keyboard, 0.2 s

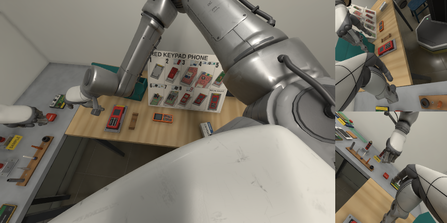R -346 463 278, -19 97 12, -98 -20 2, 72, tips 9 -10 133, 16 111 135, 7 47 80, -11 44 71. L -540 484 214, -30 94 16, -91 -24 -33, 2, tips 17 -37 122, 19 -64 124, 7 -47 81, -11 -43 71. Base. Head -29 60. Camera 1442, 0 87 50, 100 0 0

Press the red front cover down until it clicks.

R> a6 r20 s9 i1 q1 j2
